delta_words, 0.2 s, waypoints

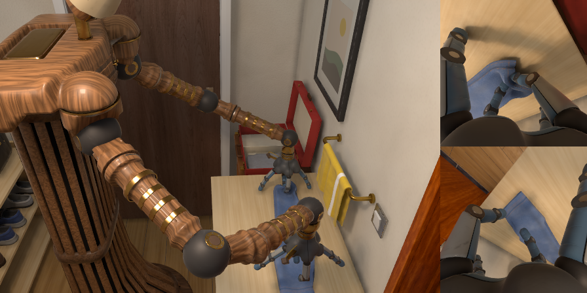R 264 1112 825, 0 100 0, -4 0 100, 50, tips 0 -35 179, 146 0 157, 0 35 178, -146 0 157. L 311 1263 1411, 1 100 -8, -4 8 100, 4, tips 0 3 177, 121 0 175, 1 -21 176, -121 0 175. Base. Camera 1341, 0 58 81, 100 1 0

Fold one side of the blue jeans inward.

R right 0 open 1t500500500i500500500m500500500r500500500 L left 1 down 3 tipaway 0 close 4t500480485i495500501m499529482r505500502 B500500500
